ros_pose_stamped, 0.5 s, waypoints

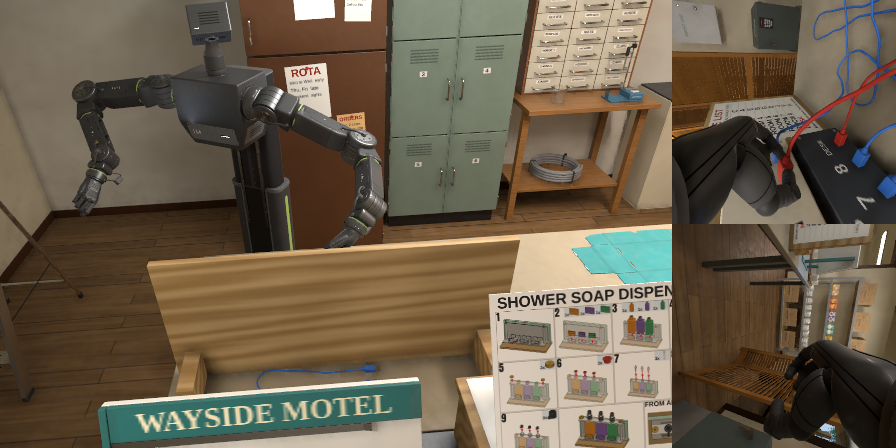R 472 -309 187, 55 -47 -68, 65 76 -1, 15, tips 14 20 91, 14 59 92, 5 37 63, -8 33 55, -18 33 50. L 452 613 201, 64 35 -68, -48 87 0, 5, tips 15 -26 91, 15 -49 92, 5 -38 53, -9 -36 47, -18 -35 42. Base. Camera 1368 1072 1019, -75 -38 -54, -43 90 -4
right_pose: {position: {x: 0.4721, y: -0.3089, z: 0.1869}, orientation: {x: 0.314, y: 0.862, z: -0.140, w: 0.372}}
right_gripper: {position: 0.0155}
right_thumb: {thumb_x: 0.0144, thumb_y: 0.0199, thumb_z: 0.0906}
right_index: {index_x: 0.0143, index_y: 0.0591, index_z: 0.0915}
right_middle: {middle_x: 0.0055, middle_y: 0.0368, middle_z: 0.0626}
right_ring: {ring_x: -0.0081, ring_y: 0.0335, ring_z: 0.0552}
right_little: {little_x: -0.0182, little_y: 0.0328, little_z: 0.0500}
left_pose: {position: {x: 0.4524, y: 0.6126, z: 0.2015}, orientation: {x: -0.230, y: 0.887, z: 0.099, w: 0.387}}
left_gripper: {position: 0.0047}
left_thumb: {thumb_x: 0.0147, thumb_y: -0.0262, thumb_z: 0.0907}
left_index: {index_x: 0.0154, index_y: -0.0488, index_z: 0.0918}
left_middle: {middle_x: 0.0055, middle_y: -0.0380, middle_z: 0.0529}
left_ring: {ring_x: -0.0085, ring_y: -0.0364, ring_z: 0.0469}
left_little: {little_x: -0.0183, little_y: -0.0351, little_z: 0.0425}
base: {forward: 0.0000, left: 0.0000, turn_left: 0.000}

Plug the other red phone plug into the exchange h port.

right_pose: {position: {x: 0.4714, y: -0.3093, z: 0.1870}, orientation: {x: 0.315, y: 0.862, z: -0.139, w: 0.372}}
right_thumb: {thumb_x: 0.0144, thumb_y: 0.0197, thumb_z: 0.0906}
right_middle: {middle_x: 0.0047, middle_y: 0.0367, middle_z: 0.0625}
right_ring: {ring_x: -0.0082, ring_y: 0.0336, ring_z: 0.0551}
right_little: {little_x: -0.0180, little_y: 0.0328, little_z: 0.0501}
left_pose: {position: {x: 0.4613, y: 0.6188, z: 0.1943}, orientation: {x: -0.232, y: 0.886, z: 0.103, w: 0.387}}
left_gripper: {position: 0.0000}
left_thumb: {thumb_x: 0.0173, thumb_y: -0.0412, thumb_z: 0.0829}
left_index: {index_x: 0.0183, index_y: -0.0358, index_z: 0.0839}
left_middle: {middle_x: 0.0055, middle_y: -0.0380, middle_z: 0.0519}
left_ring: {ring_x: -0.0090, ring_y: -0.0359, ring_z: 0.0464}
left_little: {little_x: -0.0178, little_y: -0.0343, little_z: 0.0431}
base: {forward: 0.0000, left: -0.0003, turn_left: 0.000}
